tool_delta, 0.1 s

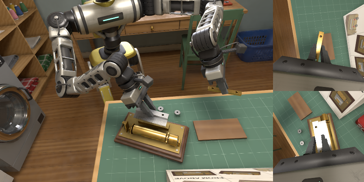R 6 476 381, 47 86 -20, -39 0 -92, 20. L 276 454 445, 45 87 -17, -36 0 -93, 15. Base. Camera 1413, -7 70 71, 100 10 0

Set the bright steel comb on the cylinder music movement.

R496489506501501498489 L500500499500500500492 B500500500
